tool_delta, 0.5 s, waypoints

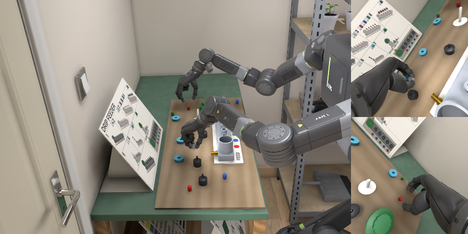R 10 768 1563, 0 100 0, -98 0 -20, 38, tips 15 20 124, 24 73 126, 7 73 125, -10 40 66, -22 39 59. L 22 771 1158, 0 100 0, 86 0 -51, 6, tips 15 -36 124, 24 -56 125, 6 -58 125, -10 -41 57, -21 -41 52. Base. Camera 843, -3 49 87, 100 7 0

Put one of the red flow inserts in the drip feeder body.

R500500500500500500501t500500500i500500500m500500500r500500500l500500499 L632507481500501503494t500491497i499504499m500507497r499499500l500499499 B500500500
